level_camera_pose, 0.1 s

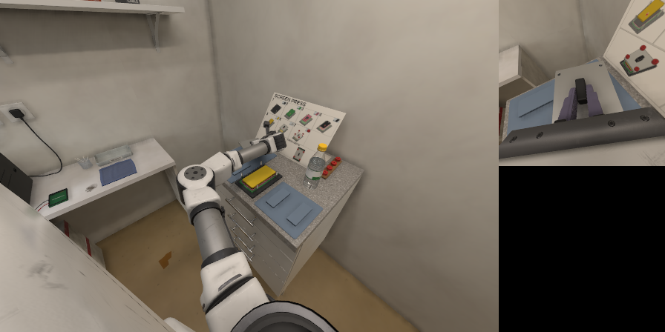R 31 468 734, -35 54 77, 91 0 42, 18. Base. Camera 556, 0 64 77, 100 0 0
R508617433465554577591500542018 B500500500

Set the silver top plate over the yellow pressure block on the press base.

R504614422490554583599500512000
